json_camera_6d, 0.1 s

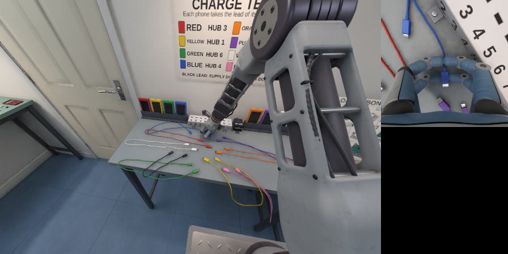R 100 38 791, -23 55 80, 69 -49 53, 0, tips 19 -8 131, 18 6 131, -18 15 130, -18 -14 130. Base. Head 9 42. Camera 1415, 0 -74 -67
{"arm": {"position": [0.100, 0.038, 0.791], "rotation": [-0.681, -0.682, 0.267, 0.695, -0.486, 0.530], "gripper": 0.000, "thumb": [0.019, -0.008, 0.131], "index": [0.018, 0.006, 0.131], "middle": [-0.018, 0.015, 0.130], "ring": [-0.018, -0.014, 0.130]}, "base": [0.000, 0.000, 0.000], "head": [0.151, 0.740]}

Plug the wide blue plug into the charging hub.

{"arm": {"position": [0.100, 0.040, 0.792], "rotation": [-0.680, -0.683, 0.265, 0.695, -0.485, 0.531], "gripper": 0.000, "thumb": [0.019, -0.007, 0.129], "index": [0.018, 0.002, 0.129], "middle": [-0.018, 0.013, 0.130], "ring": [-0.018, -0.012, 0.130]}, "base": [0.000, 0.000, 0.000], "head": [0.150, 0.740]}
